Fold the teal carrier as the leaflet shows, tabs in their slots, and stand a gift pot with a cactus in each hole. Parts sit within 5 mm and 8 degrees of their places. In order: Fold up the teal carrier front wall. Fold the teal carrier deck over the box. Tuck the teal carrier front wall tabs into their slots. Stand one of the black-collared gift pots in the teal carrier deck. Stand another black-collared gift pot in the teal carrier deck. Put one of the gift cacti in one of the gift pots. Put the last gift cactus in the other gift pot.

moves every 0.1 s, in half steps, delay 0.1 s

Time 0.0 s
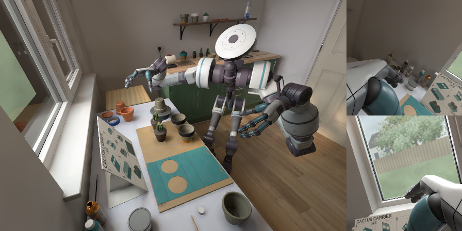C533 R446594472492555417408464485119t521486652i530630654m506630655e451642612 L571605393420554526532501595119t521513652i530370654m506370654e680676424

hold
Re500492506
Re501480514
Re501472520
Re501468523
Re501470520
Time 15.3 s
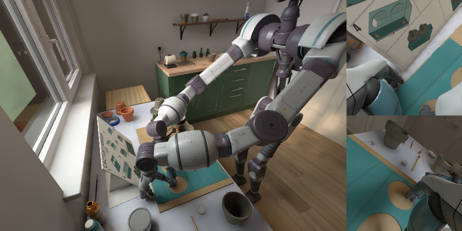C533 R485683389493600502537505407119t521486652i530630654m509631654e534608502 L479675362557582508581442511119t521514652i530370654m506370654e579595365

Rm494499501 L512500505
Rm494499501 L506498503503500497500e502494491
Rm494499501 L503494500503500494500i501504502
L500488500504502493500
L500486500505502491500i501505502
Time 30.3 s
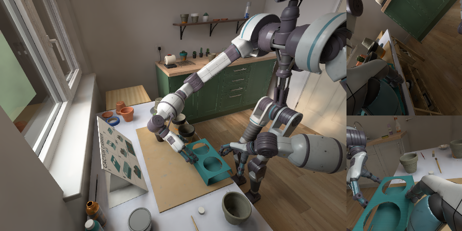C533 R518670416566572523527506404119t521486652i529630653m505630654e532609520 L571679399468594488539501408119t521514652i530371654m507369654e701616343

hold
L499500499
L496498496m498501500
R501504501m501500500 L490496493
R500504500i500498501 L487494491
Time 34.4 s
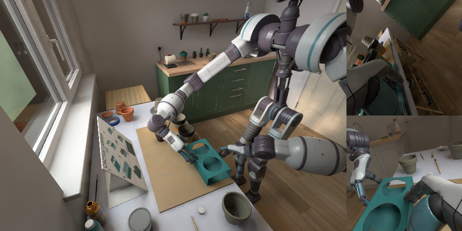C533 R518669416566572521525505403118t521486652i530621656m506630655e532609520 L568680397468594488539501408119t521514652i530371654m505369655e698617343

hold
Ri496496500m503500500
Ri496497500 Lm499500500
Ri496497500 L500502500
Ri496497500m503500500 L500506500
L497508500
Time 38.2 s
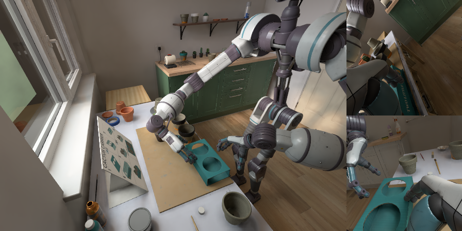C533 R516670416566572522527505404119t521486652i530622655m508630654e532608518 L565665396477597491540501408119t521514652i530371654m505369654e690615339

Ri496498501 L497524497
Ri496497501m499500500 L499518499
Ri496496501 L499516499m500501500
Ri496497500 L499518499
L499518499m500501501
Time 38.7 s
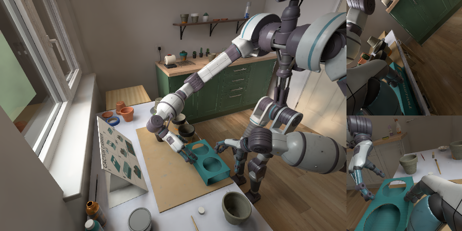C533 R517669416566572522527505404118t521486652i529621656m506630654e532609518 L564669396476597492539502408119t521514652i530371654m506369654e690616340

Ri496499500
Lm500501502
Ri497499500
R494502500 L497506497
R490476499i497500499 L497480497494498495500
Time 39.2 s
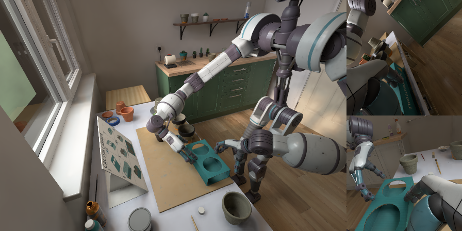C533 R517670416566572522527505404119t521486652i529621656m506630654e532609518 L564669396475597494539504408119t521514652i530371654m506370654e691616340

R483446498 L497452494497496494500
R469430502503510503500i500505499 L495434485503486497500
R465442509503520503500i503508499 L497442476510476495500m500499500e514486491
R480468522503530503500i503507499 L498464469514470496500m500499499e524492500
R495484533500536503500i502504499 L498478466517468496500e531494504
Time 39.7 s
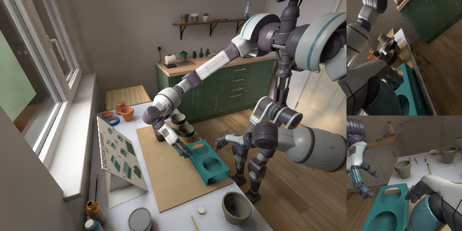C533 R511657417566573518517508402119t521486652i529627654m506630654e529605522 L563657392479598495551506414119t521514652i530371654m506370655e691613337

R504492541500538503500 L495484463518466498500
R506496544502538504500e518508608 L497486465518466498500
R506496541502538504500e521504605 L498488463515466498500
R506494538500538503500e524502599 L497486462515466498500
R508498539501538501500 L497488462515466498500
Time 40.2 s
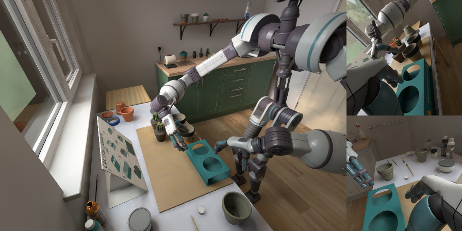C533 R512655427565576494480510403119t521486652i530630654m506630654e534607554 L562652382482598506576518438119t521514652i530371654m506369654e701612339

R506496541501538501500 L498486463515466498500
R508494539500538503500 L497486465517466499500
R511498539502538504500 L497488465518468498500
R508496539502538504500 L498488463515468498500
R508496539502538504500 L498488463515466498500e519520530
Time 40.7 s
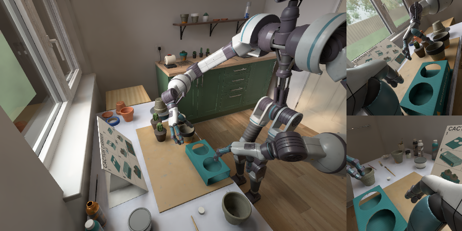C533 R513653435558578476450510414119t521486652i530630654m506630654e540605573 L562648373481597516590524464119t521514652i530371654m506369654e706613343

R509498538502538504500 L497488465515466498500e516526533
R511496539502536504500 L497488465517466496500
R512498538503536503500 L500486465517466496500
R509494535502538504500 L498484463515466498500
R510496536502538504500 L497488465515466498500
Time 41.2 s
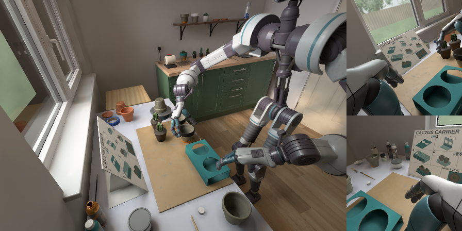C533 R515652445541581458421509440119t521486652i530630654m506630654e551602593 L561644363476594526597524502119t521514652i530371654m506369654e711620352

R512498538502538504500 L498488466515466498500
R510496536503538503500 L498486466515466498500
R509496535503538503500 L497486465515466498500
R509498535503536506500 L497488465517468496500
R509498535503536506500 L498488463517468496500
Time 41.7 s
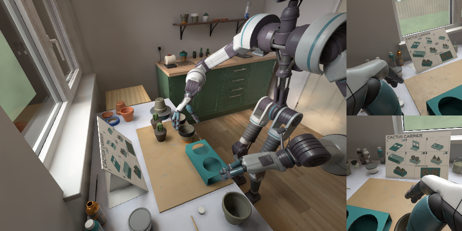C533 R516651454524582448406507468119t521486652i530630654m506630654e561605601 L560641355470590531593520532119t521514652i530371654m506369654e711626359

R509496535504538504500 L498486463515466498500
R510496533503538503500e538526505 L498486466515466498500e481534536
R510498533504538504500e537528501 L497486468517466496500
R510500533504538504500e537532495 L497486468517466496500
R510502531504538504500e533536490 L498488466515466498500
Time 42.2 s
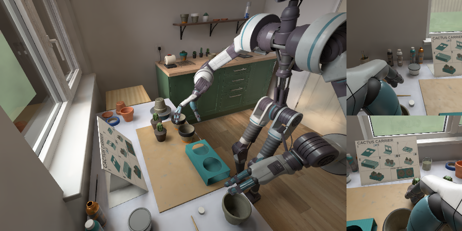C533 R518649463502584446400503501119t521486652i530630654m506630654e573611604 L559637345462585536579510561119t521514652i530371654m506369654e706633367

R510500531504536504500 L498488469514468496500
R508500526503530503500 L499488475511474497500
R507500519504524501500 L498490482508482497500
R503502508 L498496490504490498500
R500504503503504500500
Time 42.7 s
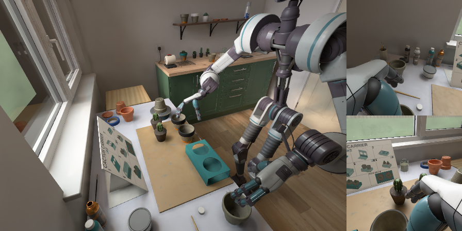C533 R519648470485585449404500529119t521486652i530630654m506630654e581619601 L559634338455582536562500578119t521514652i530371654m506369654e700639371

hold
L499500501500500500500
hold
L500500500
hold
L500498500
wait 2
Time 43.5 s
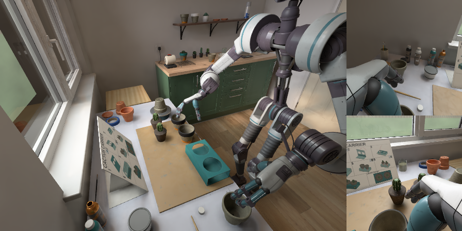C533 R519648470485585449404500529119t521486652i530630654m506630654e581620601 L559634338455582536562500579119t521514652i530371654m506369654e699639371

hold
R495522485
R491542471
R491552465e502530464
R490546469e501524469
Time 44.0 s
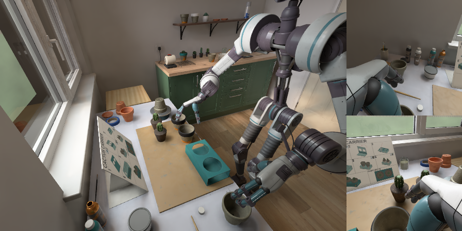C533 R518654466485585449404500529119t521486652i530630654m506630654e581623598 L559634338455582536562500578119t521514652i530371654m506369654e699639371

R490540475e503522473
R493534481e504520477
R496530483e503516481
R495526485e503512484
R495514490
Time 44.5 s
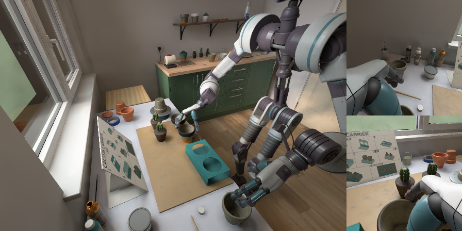C533 R516665460485585449404500529119t521486652i530630654m506630654e582629590 L559633338455582536562500578119t521514652i530371654m506369654e699639371

hold
hold
R501500501t500502500i500498500m500498500
Rt500505501i500495501m500494500
Rt500507501i500493500m500491500
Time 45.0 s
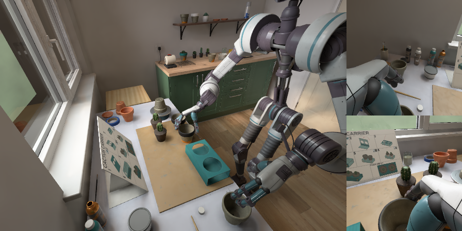C533 R516665460485585449404500529119t522488652i530627654m506629654e582629590 L559634338455582536562500578119t521514652i530371654m506369654e699639371

Rt500509501i500502499m500490500
Rt500502501m500494500
Rt499502500i500502500m500499500
Rt500515502i500488502m500495500
Rt501531502i500478503m500490500
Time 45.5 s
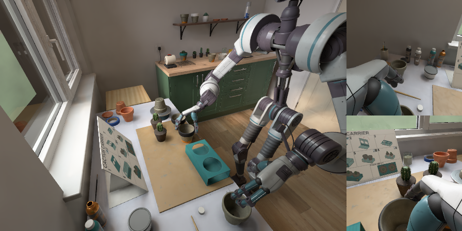C533 R516665459485585449404500529109t522494653i530626654m506620654e582629590 L559634338455582536562500578119t521514652i530371654m506369654e699639371

Rt501540500i499474502m500485500
hold
Rt501539500i499476502m500485500
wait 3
R500478500
R500454500
R501424496e474490496
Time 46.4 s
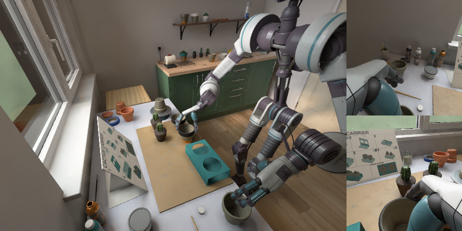C533 R516664460485585450404500529103t521498654i529622655m505620654e582629590 L559634338455582536562500578119t521514652i530371654m506369654e699639371

R505412488e465492485
R518418462501498501500e465508458
R529438432500494500500e468526428
R538466410501492499500e475538408
R542486403501492499500e484542402
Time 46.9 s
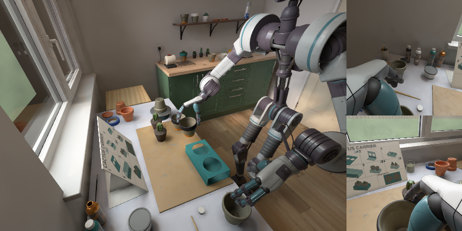C533 R520644450486585449404500526101t521498654i530621655m504618655e573633576 L559634338455582536562500578119t521514652i530371654m506369654e699639371

R544496400500494500500e489538401
R543498401500494500500e494534403
R543496401500492500500e496528402
R543498401500492500500e497524405
R543500401499492499500e499522405
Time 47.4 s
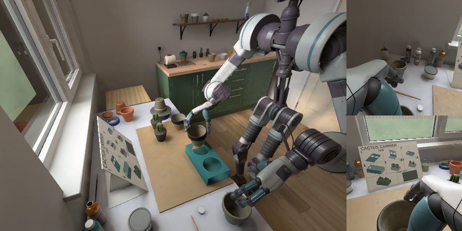C533 R530643426489585449402500521101t521498654i530621655m504618655e572640555 L559633338455582536562500578119t521514652i530371654m506369654e699639371

R543498401499492499500t503538499i498475502m502486499e501518406
R542498406500492500500e504512409
R541498410499494501500e504508415
R533498425499494501500e506506430
R527500443e506504449
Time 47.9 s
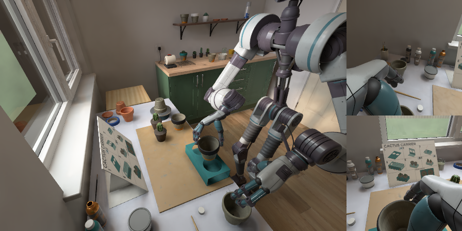C533 R541643400492585448401500515101t521499654i530622655m504618655e572644530 L559633338455582536562500578119t521514652i530371654m506369654e699639371

R513496471499498499500
R505498491
hold
R500498503
hold
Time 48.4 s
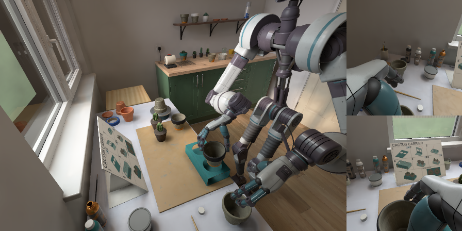C533 R545643393494585448401500513101t521499654i530622655m504618655e573644523 L559634338455582536562500578119t521514652i530371654m506369654e699639371

hold
R497518503
R496540504
R497556506e511506526
R499558504e510506525
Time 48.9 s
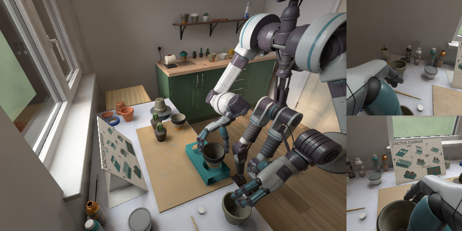C533 R544647393494585448401500513101t521499654i530622655m505618655e574645525 L559634338455582536562500578119t521514652i530371654m506369654e699639371

R499558501e512506522
R500554500e515508516
R500538500e511504512
R501528501e508504510
R500518503e505502507
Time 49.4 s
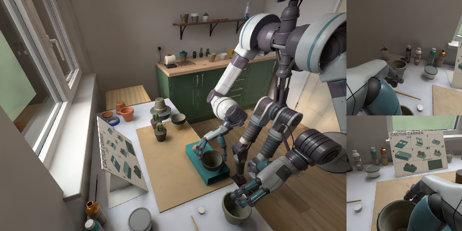C533 R544662393494585448401500513101t521498654i530622655m505618655e577647530 L559634338455582536562500578119t521514652i530371654m506369654e699639371

R500520503t502528501i498481502m502489500
R500520500t500510501i499494501m501497500
Rt498500500i499500500m499501500
R498518496t498500500i499500500m499501500
Rt498501500i500501500m499502500
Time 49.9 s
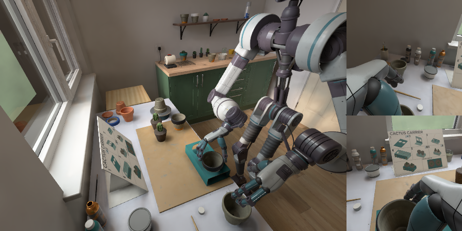C533 R545664394493585447401500513104t523495653i530623655m505618654e578647531 L559634339455582536562500578119t521514652i530371654m506369654e699639371

Rm500502500
Rt500500501i500503500m500504500
Rt500495500i500505499m500508500
Rt500492499i500505499m501509500
Rt500493498
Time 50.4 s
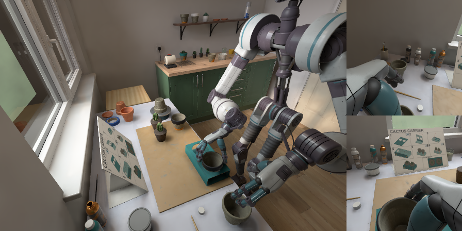C533 R544665393494585448401500513117t521490653i530628654m504626655e578647531 L559633338455582536562500578119t521514652i530371654m506369654e699639371

Rt501495498i500501500m501503500
hold
Rt501500500
Rt500502501
hold
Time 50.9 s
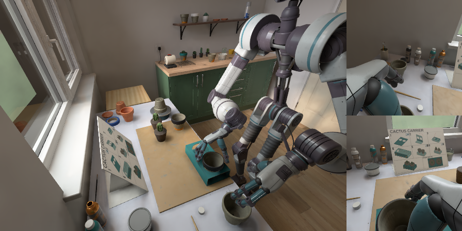C533 R544665393494585448401500513119t522484651i530630653m505630655e578647531 L559634338455582536562500578119t521514652i530371654m506369654e699639371

hold
hold
hold
Rt499501500
hold
Rt499501500
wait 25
R500486508
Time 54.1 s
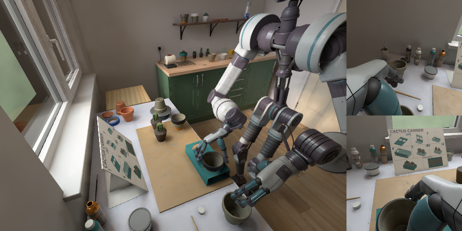C533 R544665393494585448401500513119t521486652i530630653m505630655e578647531 L559634338455582536562500578119t521514652i530371654m506369654e699639371

R501472517
R504458525
R505450534e487492521
R500444554500504500500e485490535
R491446576501508501500e487490550
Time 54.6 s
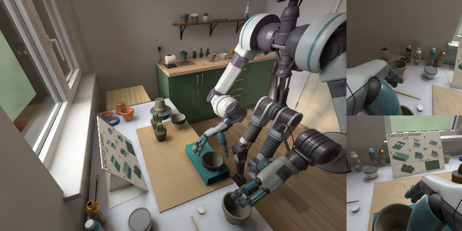C533 R545657399494585448401500513119t521486652i530630653m505630655e577646534 L559634338455582536562500578119t521514652i530371654m506369654e699639371

R479464592500512500500e499492567
R468484601500514500500e504490579
R466498604501516499500e510488584
R466500604501518499500e510484584
R464498605501520501500e513480584
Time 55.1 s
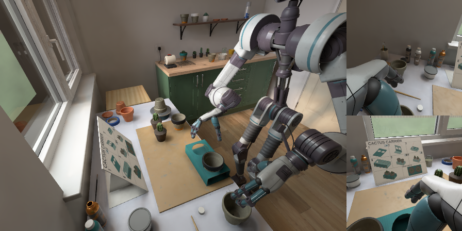C533 R538649425487585449403500525119t521486652i530630653m506630655e577643557 L559634338455582536562500578119t521514652i530371654m506369654e699639371

R464500605501520501500e514478586
R466500604501518501500e513474584
R464500602500518500500e514472583
R463500604500518500500e516468581
R463500604501518501500e516462581
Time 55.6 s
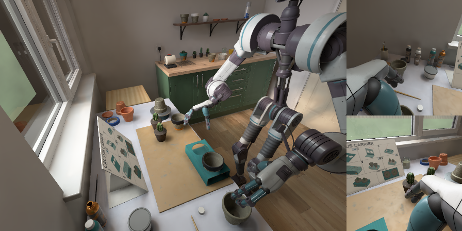C533 R529649450479585451408500539119t521486652i530630653m506630655e581637575 L559634338455582536562500578119t521514652i530371654m506369654e699639371

R466500604501518501500e515458579
R466500604500520500500e517454577
R464500602501520499500e515452576
R464496602501518501500e515448573
R466500601501518501500e516444571
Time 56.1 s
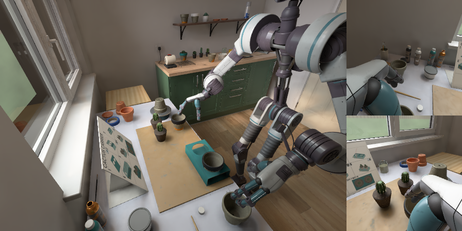C533 R519648478471585455416500554119t521486652i530630653m506630655e585625597 L559633338455582536562500578119t521514652i530371654m506369654e699639371

R467500597501518501500e516444566
R470496581501514501500t501500500e511450553
R479502562501510499500e509462541
R489500533e505480521
R496498510501504501500e500496503
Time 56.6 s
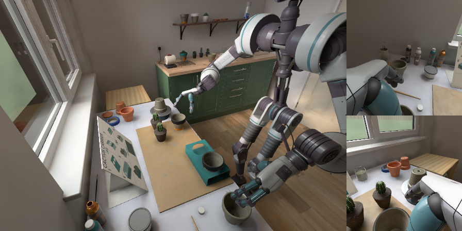C533 R511648502466585460424500565119t522487652i530630653m506630655e589611614 L559634338455582536562500578119t521514652i530371654m506369654e699639371

R500500500501502501500
hold
hold
hold
hold
hold
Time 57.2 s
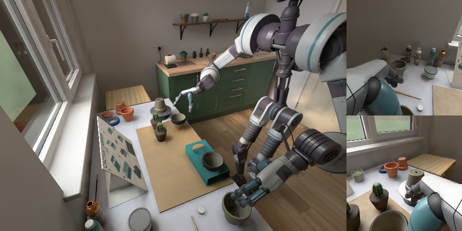C533 R511648502465585461425499566119t522487652i530630653m506630655e589611614 L559634338455582536562500578119t521514652i530371654m506369654e699639371

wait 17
R491522489
R483544480
R479554476
R479548476501500499500
R483542480e494524473
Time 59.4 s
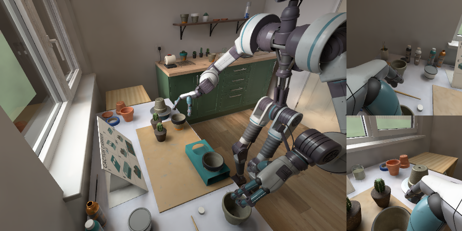C533 R508655499465585461425499566119t522487652i530630653m506630655e589616609 L559634338455582536562500578119t521514652i530371654m506369654e699639371

R485534484e495516482
R489530488
R491524489
R494514492
R497504497
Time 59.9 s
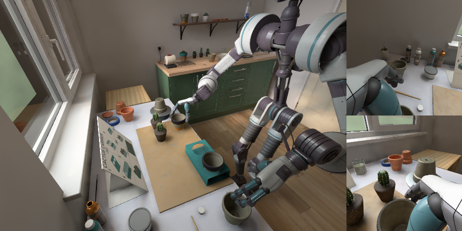C533 R504665494466585461425500566119t522487652i530630653m506630655e589622603 L559634338455582536562500578119t521514652i530371654m506369654e699639371

hold
Rt499508502i500498501m500498500
Rt499511502i499495501m500495500
Ri499492501m500492500
Rt500501500i500491500m500490500
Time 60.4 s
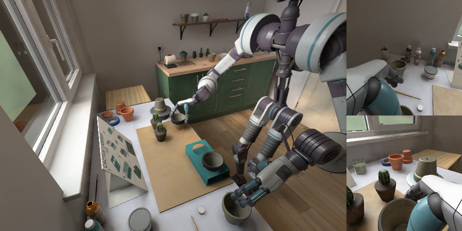C533 R504665494465585461425500566114t521493653i530627654m506628655e589622603 L559634338455582536562500578119t521514652i530371654m506369654e699639371

Rt500501500i500499500m500497500
Rt501516502i500493502m500499500
Rt501531502i500484503m500495500
Rt501541500i499475503m500489500
Rt502538500i499474503
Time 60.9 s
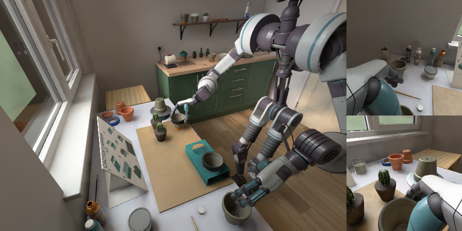C533 R504665494466585461425500566104t521497653i530624654m506621654e589622603 L559634338455582536562500578119t521514652i530371654m506369654e699639371

Rt502539499i499472502m500487500
Rt503539499
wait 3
R500476500
R501448499
R503420494e475484504
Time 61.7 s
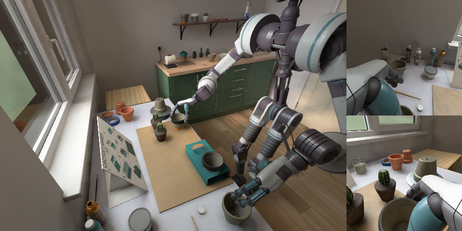C533 R504662494465585461425500566103t521498653i529623654m505620654e588621603 L559634338455582536562500578119t521514652i530371654m506369654e699639371

R508408483500496500500e466486496
R517420454500488500500e466502478
R531444423500482500500e468522455
R539470403500478500500e472534442
R539488397500476500500e476536438
